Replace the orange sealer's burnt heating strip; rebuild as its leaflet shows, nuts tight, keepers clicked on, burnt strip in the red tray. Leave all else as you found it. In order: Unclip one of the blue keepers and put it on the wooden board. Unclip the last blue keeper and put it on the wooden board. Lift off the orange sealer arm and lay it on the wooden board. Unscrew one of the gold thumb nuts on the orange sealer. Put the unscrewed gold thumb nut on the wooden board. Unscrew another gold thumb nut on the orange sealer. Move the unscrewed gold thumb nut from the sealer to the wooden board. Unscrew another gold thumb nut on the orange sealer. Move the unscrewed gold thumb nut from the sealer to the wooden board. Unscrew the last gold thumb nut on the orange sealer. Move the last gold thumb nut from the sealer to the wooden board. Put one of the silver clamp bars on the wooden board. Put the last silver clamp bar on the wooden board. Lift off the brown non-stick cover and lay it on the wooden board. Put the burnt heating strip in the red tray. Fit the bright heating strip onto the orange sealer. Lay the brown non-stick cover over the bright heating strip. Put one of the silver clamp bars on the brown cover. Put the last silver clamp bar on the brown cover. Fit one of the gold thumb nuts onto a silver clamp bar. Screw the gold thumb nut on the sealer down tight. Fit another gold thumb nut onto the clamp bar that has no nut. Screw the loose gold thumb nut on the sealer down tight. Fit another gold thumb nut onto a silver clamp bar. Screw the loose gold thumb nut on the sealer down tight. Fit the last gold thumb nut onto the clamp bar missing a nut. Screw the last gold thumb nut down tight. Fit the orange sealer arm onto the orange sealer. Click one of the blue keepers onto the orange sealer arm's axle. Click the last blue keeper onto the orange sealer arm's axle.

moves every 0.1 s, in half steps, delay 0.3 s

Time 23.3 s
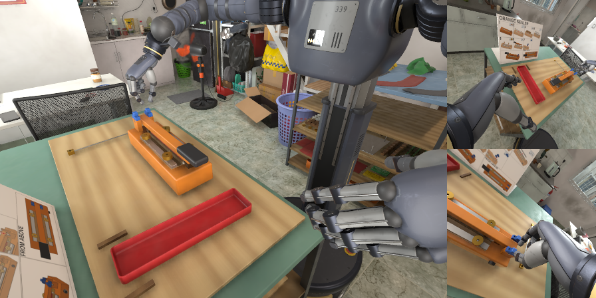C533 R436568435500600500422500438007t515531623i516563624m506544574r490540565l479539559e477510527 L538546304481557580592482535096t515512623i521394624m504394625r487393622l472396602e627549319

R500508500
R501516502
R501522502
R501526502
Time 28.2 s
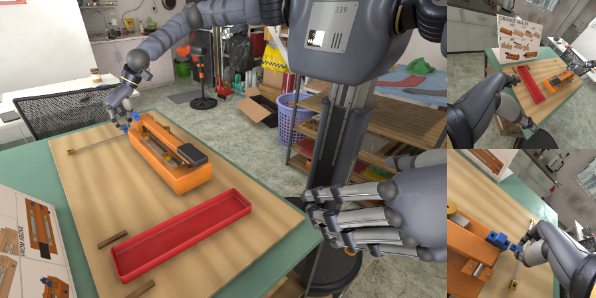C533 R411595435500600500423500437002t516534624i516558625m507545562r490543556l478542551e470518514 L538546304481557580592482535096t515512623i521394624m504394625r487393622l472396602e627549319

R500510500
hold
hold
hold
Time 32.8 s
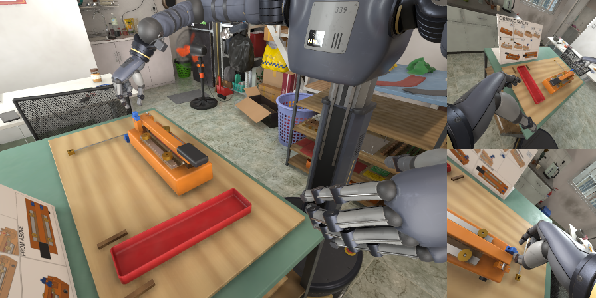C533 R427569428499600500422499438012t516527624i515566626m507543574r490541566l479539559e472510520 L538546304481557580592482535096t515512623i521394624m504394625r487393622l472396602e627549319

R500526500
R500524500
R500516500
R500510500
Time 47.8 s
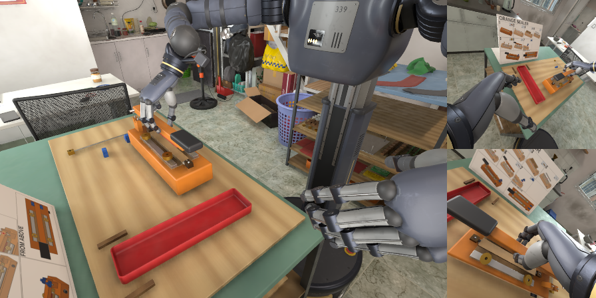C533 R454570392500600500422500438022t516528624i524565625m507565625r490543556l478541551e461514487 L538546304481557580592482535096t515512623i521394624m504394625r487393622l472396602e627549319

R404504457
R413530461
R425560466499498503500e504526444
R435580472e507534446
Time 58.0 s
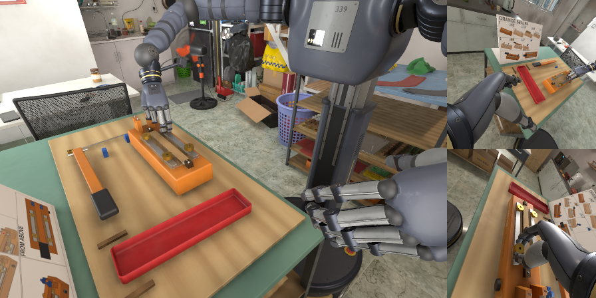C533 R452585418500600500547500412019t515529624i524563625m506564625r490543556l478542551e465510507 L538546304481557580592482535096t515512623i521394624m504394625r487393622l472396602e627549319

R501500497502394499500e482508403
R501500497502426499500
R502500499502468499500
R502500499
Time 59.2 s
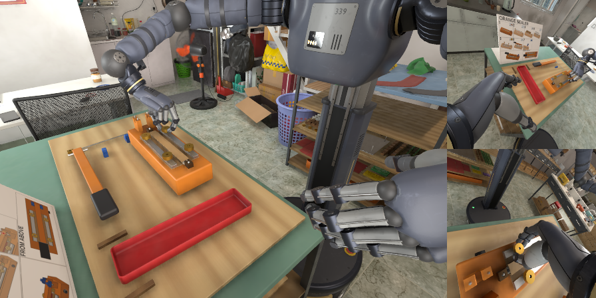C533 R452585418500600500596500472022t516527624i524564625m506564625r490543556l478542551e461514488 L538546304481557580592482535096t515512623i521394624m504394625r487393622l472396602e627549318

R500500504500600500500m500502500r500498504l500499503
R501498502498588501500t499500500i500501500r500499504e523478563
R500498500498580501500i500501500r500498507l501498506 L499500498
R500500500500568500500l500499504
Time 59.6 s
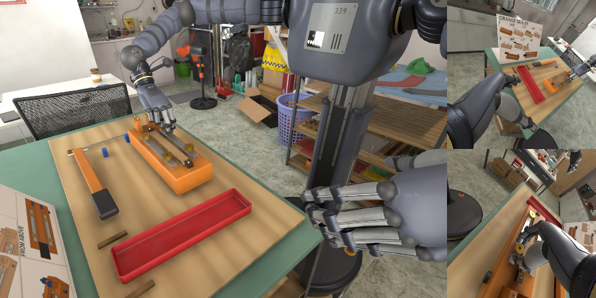C533 R452585418500600501550501413027t516525624i524567625m506567625r490542557l478541551e465511506 L538546304481557580592482535096t515512623i521394624m504394625r487393622l472396602e626550318

R503502501500558500500i500501500m501501500r500500503l500500503
R503500501500556500500r500500502l500500502
R502500499500554500500r500500502
R499500498500556500500 L502498499
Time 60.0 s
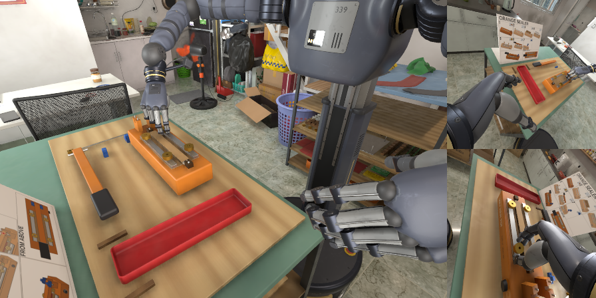C533 R452585418500600501499501400028t515525624i524568625m506568625r490541563l478540557e468506513 L538546304481557580592482535096t515512623i521394624m504394625r487393622l472396602e627549319

R500500500500558500500r500500502l501500501
R500498500500558500500
R500500500500566500500
R499500498501580502500
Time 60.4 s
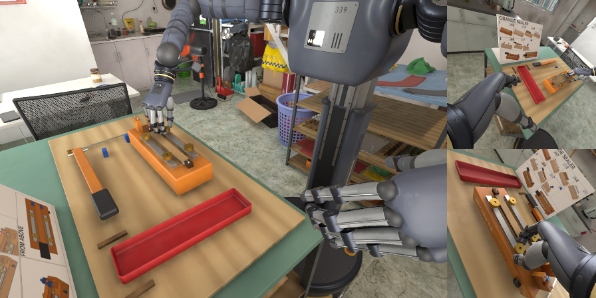C533 R453585418501600501457501409029t515525624i524569625m507569625r490541565l478539559e469507514 L538546304481557580592482535096t515512623i521394624m504394625r487393622l472396602e627549318

R499500498501592502500
R499500498500600500500
R499500498500604500500e471516409
R500500500501606502500
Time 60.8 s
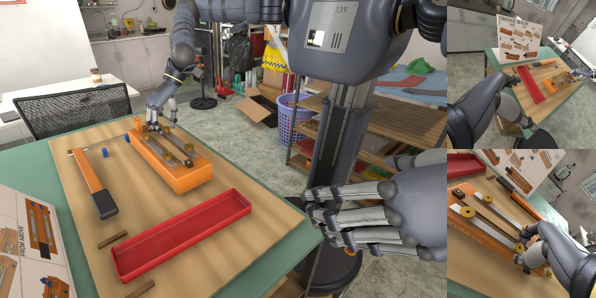C533 R453585418501600500414501449029t515525624i524569625m507569625r490541566l479540559e466511508 L538546304481557580592482535096t515512623i521394624m504394625r487393622l472396602e627549318

R500500500503606501500e482522400
R502502499504606498500
R502500499504608498500e496522416
R503502501502608499500e497496420
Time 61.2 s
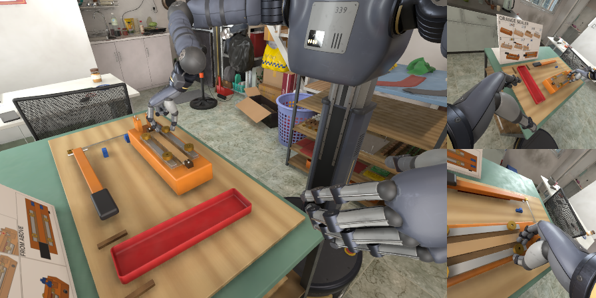C533 R452585418500600499403500526029t515525624i524569625m507569625r490541566l479540559e461515488 L538546304481557580592482535096t515512623i521394624m504394625r487393622l472396602e627549318

R503502501502598499500e498470433
R502498499502570499500e499468453
R500496500502542499500e500478475
R501498502501520497500
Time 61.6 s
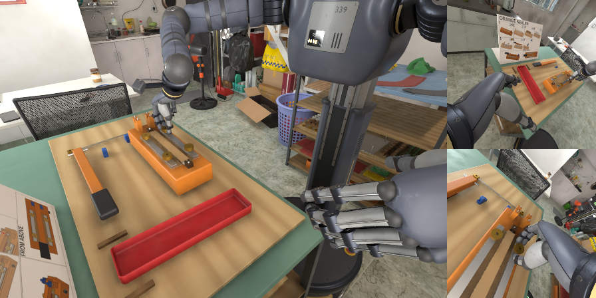C533 R452585418499600499450500587029t515525624i524569625m507569625r490541566l479540559e460515472 L538546304481557580592482535096t515512623i521394624m504394625r487393622l472396602e627549319

hold
R500500500
hold
Rt500505500i500496500m500495500
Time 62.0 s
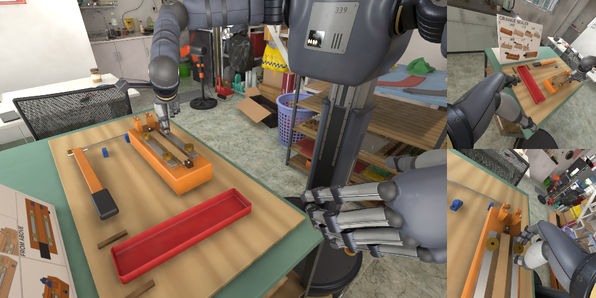C533 R452585418500600500469500595029t515525624i524569625m507569625r490541566l479540559e460513468 L538546304481557580592482535096t515512623i521394624m504394625r487393622l472396602e626549318

Re500488496
R500500500500498500500t500505500i500496500m500495500
R498500501500496500500t499500500i500495500e500486496
R498500501500490500500t500501499i500499500m500499499e500486496
R500500500500478500500t501507498i499499499m500497498r500500499
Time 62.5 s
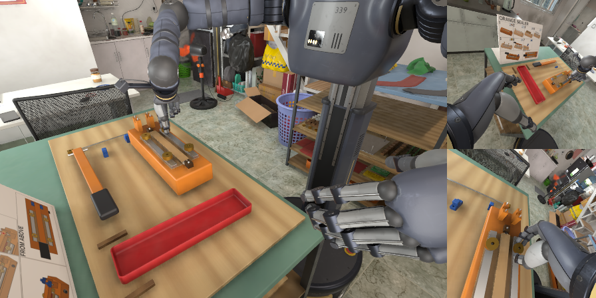C533 R452585418500600500468500595022t515528625i524566625m507565626r490541566l479540559e460511468 L538546304481557580592482535096t515512623i521394624m504394625r487393622l472396602e627549318

R500500500500458500500t501513497i499497499m499495498r500500497l500500497
R500498500500428500500t501514496i499495498m499494498
R498498501498404501500t500510498i500496499m500495499r500500497
R499500503498396501500t499508498i500497499r500500497l501501498
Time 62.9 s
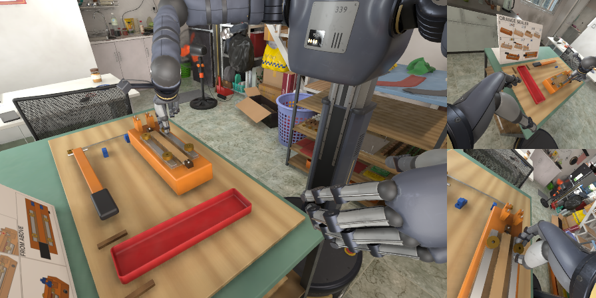C533 R452585418500600500456500590020t516529624i524564625m507564625r490541566l479540559e460508469 L538546304481557580592482535096t515512623i521394624m504394625r487393622l472396602e627549318

R499500503500396500500t499510497r500500497l501501498
R498500501500394500500t499512497i499496499m500495498r500500497l500501498e509482584
R498500501500394500500t499513496r500500497l500500498
R500500500498396501500l500500498
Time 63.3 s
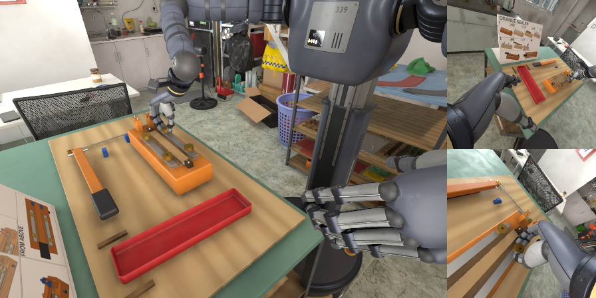C533 R452585418500600500407500538019t516529624i524564625m506564625r490541562l479540555e460505483 L538546304481557580592482535096t515512623i521394624m504394625r487393622l472396602e627549318

R498500501497396499500r500501497l500501498
R498500501499396498500m500494498
R498500501499404498500e522476554
R498500501497428499500t499511497r499501499l500500499
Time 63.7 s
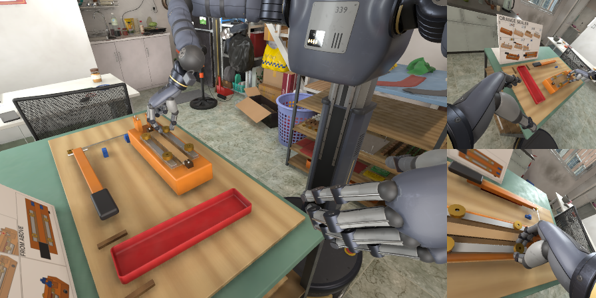C533 R453585418500600501409500459018t515530624i524564625m506564625r490541559l479541553e464503503 L538546304481557580592482535096t515512623i521394624m504394625r487393622l472396602e626549318

R499500498497448499500
R499500498499456498500t499509498i500497499m500495498r499501499e500470491
R500500500499458498500t499508498i500498499r500501499
R500500500500460500500e498470483
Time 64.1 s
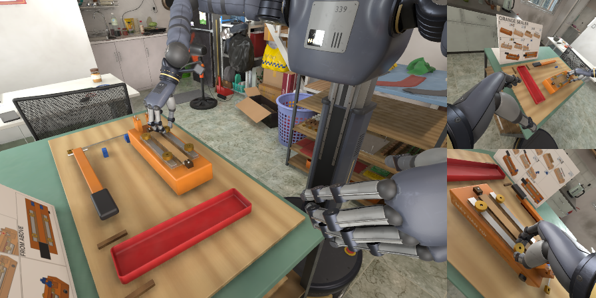C533 R453585418500600500451500413018t515530624i524564625m506564625r490542557l478542551e468499511 L538546304481557580592482535096t515512623i521394624m504394625r487393622l472396602e627548319

R497500499501462502500e497494490
R497500499500462500500t500508498m500496499
R499500498500462500500e499538510
R499500498500462500500t499511497m500495498
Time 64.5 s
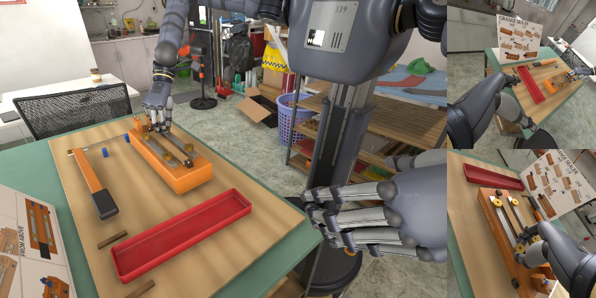C533 R453585418500600500481500402019t515530624i524563624m506564625r490543556l478542551e467493507 L538546304481557580592482535096t515512623i521394624m504394625r487393622l472396602e627549319

R500500500499462498500t499512496i499497499e498540505
R500500500500452500500t499513496m500495498e496550500
R500500500500430500500
R500500500500412500500
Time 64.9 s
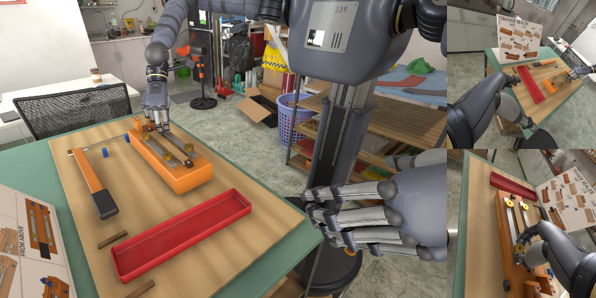C533 R452585418500600500509500400019t516529624i524563624m507564625r490543556l478542551e467501509 L538546304481557580592482535096t515512623i521394624m504394625r487393622l472396602e627549318

R499500498500400500500t499512497i500496499m499494498
R501500497500394500500
R501500497502394499500
R502500499502404499500e485506408
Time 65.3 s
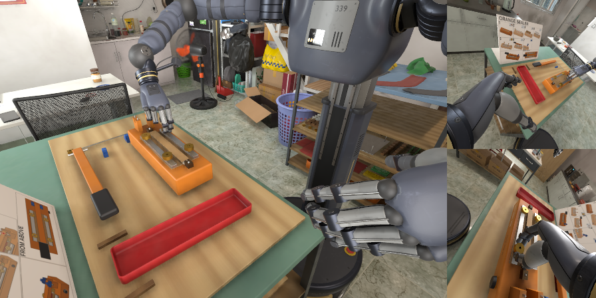C533 R452585418499600500561501421019t516530624i523564624m507564625r490543556l478542551e463509500 L538546304481557580592482535096t515512623i521394624m504394625r487393622l472396602e627548319

R502498499502442499500
R502498499502480499500
hold
hold
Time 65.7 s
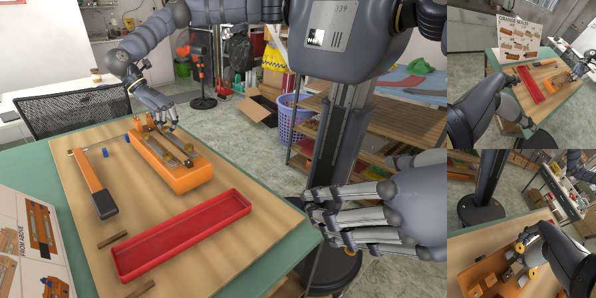C533 R452585418500600499598500481019t516530624i524563624m506564625r490543556l478542551e460511484 L538546304481557580592482535096t515512623i521394624m504394625r487393622l472396602e627548319

R502500499503504501500t498509498i499497500m500496499
R502500499503514501500t500502500i500499500m500499500
R502500499500550500500t500499500i500501500m500501500
R500500500500586500500t500498500i500503500m500502500
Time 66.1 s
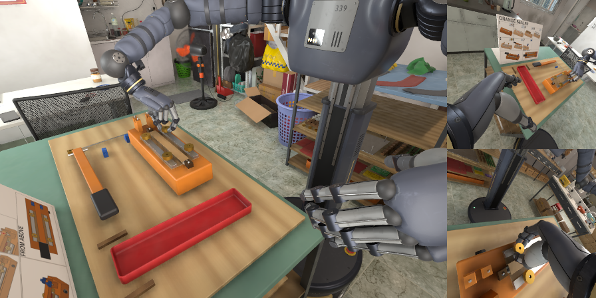C533 R452585418500600500599500485019t516530624i524563624m506564625r490543556l478542551e460511483 L538546304481557580592482535096t515512623i521394624m504394625r487393622l472396602e627548319

R500500504500602500500t500498500i500503500m500503500e519486594
R502500504500604500500
R501498502500598500500i500499500 L500500500
R499498503501588502500i500499500m500501500r500499502l500499501e521474557 Le498500501
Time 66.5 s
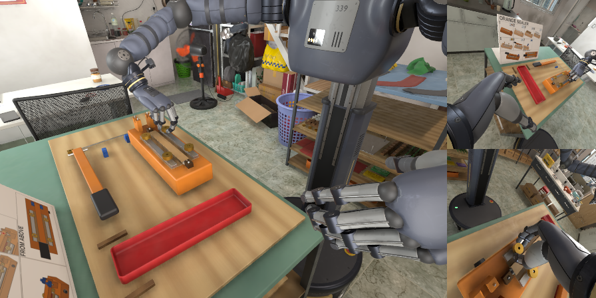C533 R452585418500600500582500442023t515527625i524566625m506565625r490543556l478542551e463510498 L538546304481557580592482535096t515512623i521394624m504394625r487393622l472396602e627549319

R501500502500576500500t500499500i500501500m500501500r500499504l500499504
R500500500498564501500r500499503l500499503
R500500500498554501500m500501500
R503500501500552500500r500500502l500500502
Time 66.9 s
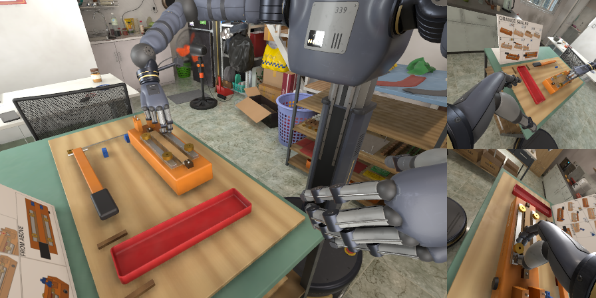C533 R452585418500600501524501403025t516526625i524566625m506567625r490542557l478541551e467505510 L538546304481557580592482535096t515512623i521394624m504394625r487393622l472396602e626549319

R503500501500552500500e506512515
R500500500500556500500i499501501r500500502
R498500501500560500500r500500502l501500502 L503500501
R499498498500560500500t499500500r500500502
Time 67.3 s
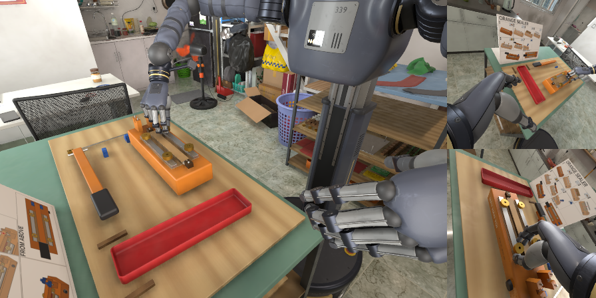C533 R453585418500600500482500402027t516525625i524568625m506568625r490541560l478540555e469504514 L538546304481557580592482535096t515512623i521394624m504394625r487393622l472396602e626549319

R499500498500568500500r500500502
R499500498501582502500r500500502l500500502
R499500498501594502500r500500502e474514439
R499500498500602500500
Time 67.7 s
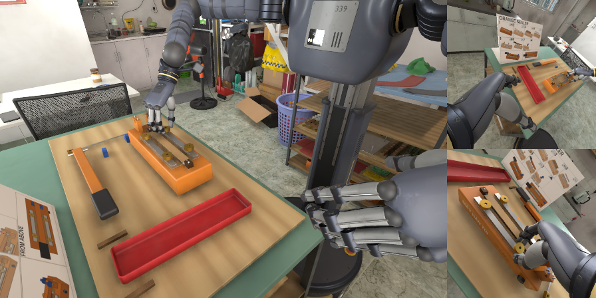C533 R453585418501600500440501420028t515525625i523569626m506568625r490541563l478540557e468508513 L538546304481557580592482535096t515512623i521394624m504394625r487393622l472396602e627549319

R499500498500606500500r500499501l500499501e471514404
R500500500503606501500
R500500500503606501500r500499501l501499500
R502502499502606499500l501500500e492524409
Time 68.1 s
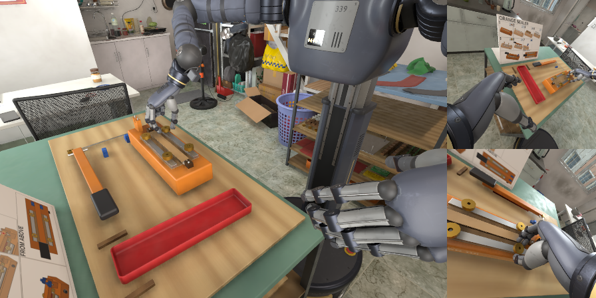C533 R452585418501600499402500480028t515525625i523569626m506568625r490541565l478540559e462512497 L538546304481557580592482535096t515512623i521394624m504394625r487393622l472396602e627549319

R503502501502606499500
R503502501504608498500e499500426
R502500499503594496500e499474435
R499496498502564499500e500468457
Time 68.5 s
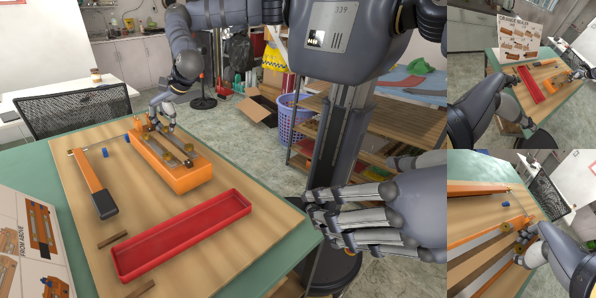C533 R452585418499600499418500557028t515525625i523569626m506568625r490540566l479539559e460517478 L538546304481557580592482535096t515512623i521394624m504394625r487393622l472396602e627549319

R500496500500536500500
R501498502500516500500
hold
hold
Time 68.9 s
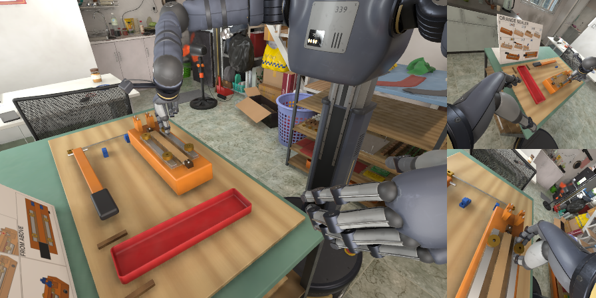C533 R452585418500600500464500593028t515525625i523569626m506568625r490540566l479539559e460513469 L538546304481557580592482535096t515512623i521394624m504394625r487393622l472396602e627549319

hold
Rt500506500i500493500m501495500e500488496 L500500500
hold
R500500500500496500500t500506500i500493500m500495500e500484496
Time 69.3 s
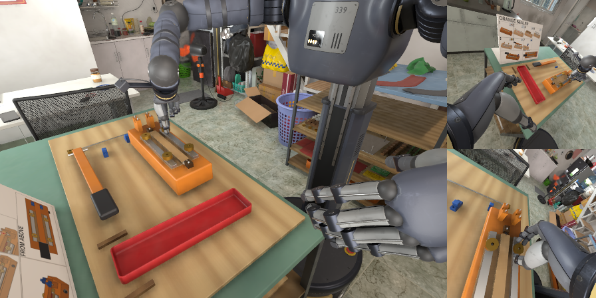C533 R452585418500600500468500595028t515525625i523569626m506568625r490540566l479539559e460513468 L538546304481557580592482535096t515512623i521394624m504394625r487393622l472396602e627549319

R500500500499492498500t500502499i500496499m500499500e499482498
R500500500499480498500t501508498i500495498m500498499r500500499l500500499e499486503
R500500500500464500500t501512496i499493497m500495498r500500497l500500497
R500500500500434500500t501514496i499492498m500494498
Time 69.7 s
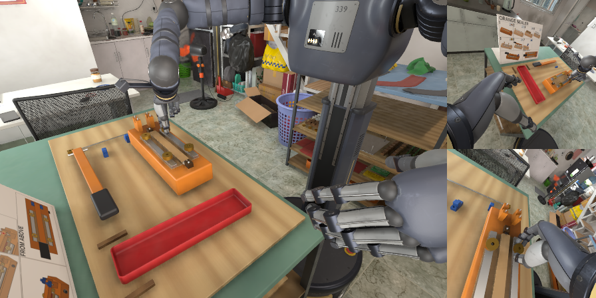C533 R452585418500600500466500594021t515528625i524564627m506564626r490540566l479539559e460509468 L538546304481557580592482535096t515512623i521394624m504394625r487393622l472396602e626549319

R500500500500408500500r500500497l501500497e497476545
R500500500498396501500r500500497
R498500501498394501500l501501498
R498500501500396500500r500500497l500500498
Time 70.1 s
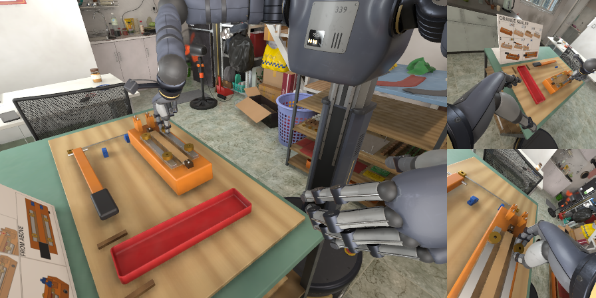C533 R452585418501600500433500574018t515530624i524563626m506564625r490540563l479539557e460506473 L538546304481557580592482535096t515512623i521394624m504394625r487393622l472396602e627549319

R500500500500396500500
R500500500500394500500r500501497l500500498
R500500500500394500500
R500500500500396500500
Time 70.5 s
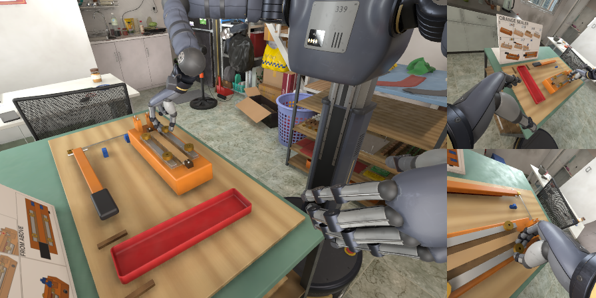C533 R452585418500600500400500503018t515530624i524562626m507564625r490540560l479540554e461503492 L538546304481557580592482535096t515512623i521394624m504394625r487393622l472396602e627549319

R500500500499402498500r500501498l500501499e523478556
R500500500497422499500
R500500500497446499500
R500500500499458498500r499501499l500501499e502474495
